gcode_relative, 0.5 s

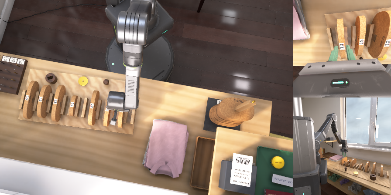R 364 -392 144, 0 0 -100, -72 -69 0, 26. Base. Camera 623 -439 1478, -16 14 -98, 62 78 1

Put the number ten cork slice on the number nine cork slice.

G91 G1 X0.6 Y0.2 Z-33.6
